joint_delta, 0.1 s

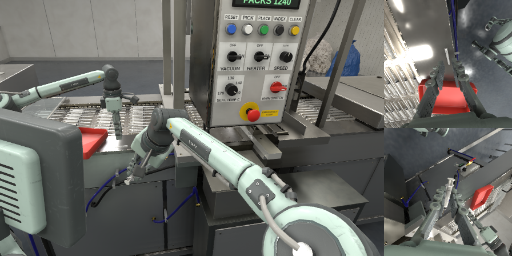R joints -30 145 64 113 -29 56 -130, 406 32 1036, 5 54 -84, -18 83 52, 11. L joints -48 135 64 76 -62 101 -16, 581 310 991, 0 -3 -100, -69 -72 2, 19. Torso joints 238. Camera 58 -368 1446, 75 47 -46, 55 -83 4

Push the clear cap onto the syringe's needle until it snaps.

R500500500500500500500489 L499499495512488493490500
